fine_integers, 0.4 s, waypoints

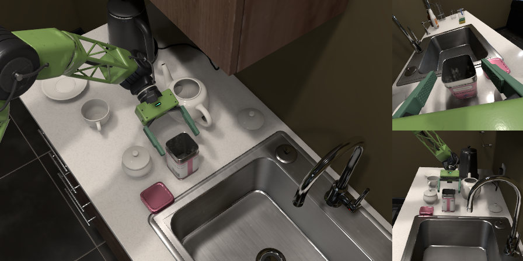R 848 -44 115, -3 -93 -38, -100 3 0, 104. Camera 421 -655 1225, 36 45 -82, 79 -61 1
84807,-4423,11478,14608,-15072,9841,10400

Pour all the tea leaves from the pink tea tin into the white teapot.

84856,-612,16923,14585,-15070,9843,10400
